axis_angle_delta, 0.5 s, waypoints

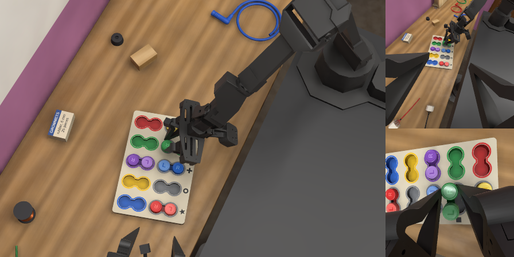R 357 -119 798, 44 22 -87, 44 -90 0, 27. L 256 145 1045, 23 -78 -58, -97 -22 -9, 66. Camera 117 366 2234, 13 -35 -93, -90 -43 3

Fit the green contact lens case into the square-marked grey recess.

right position: 0.2 -1.2 -1.2; rotation: -0.16 -0.90 0.40 0.8; gripper: 1.7
left position: 0.0 0.0 0.0; rotation: -0.08 0.74 0.67 0.1
